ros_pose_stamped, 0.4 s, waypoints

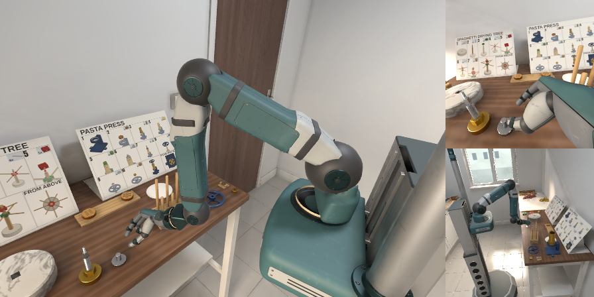R 534 169 935, 36 65 -67, 87 -49 0, 18, tips 15 24 124, 15 70 126, 6 43 74. Base. Camera 78 519 1528, 39 -80 -45, -88 -47 8
pose: {position: {x: 0.5341, y: 0.1689, z: 0.9346}, orientation: {x: -0.788, y: -0.462, z: -0.351, w: 0.206}}
gripper: {position: 0.0175}
thumb: {thumb_x: 0.0151, thumb_y: 0.0242, thumb_z: 0.1243}
index: {index_x: 0.0154, index_y: 0.0699, index_z: 0.1256}
middle: {middle_x: 0.0063, middle_y: 0.0434, middle_z: 0.0743}
base: {forward: 0.0000, left: 0.0000, turn_left: 0.000}

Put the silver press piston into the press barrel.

pose: {position: {x: 0.5486, y: 0.2041, z: 0.8895}, orientation: {x: -0.775, y: -0.484, z: -0.343, w: 0.218}}
gripper: {position: 0.0174}
thumb: {thumb_x: 0.0152, thumb_y: 0.0248, thumb_z: 0.1244}
index: {index_x: 0.0154, index_y: 0.0699, index_z: 0.1251}
middle: {middle_x: 0.0063, middle_y: 0.0435, middle_z: 0.0745}
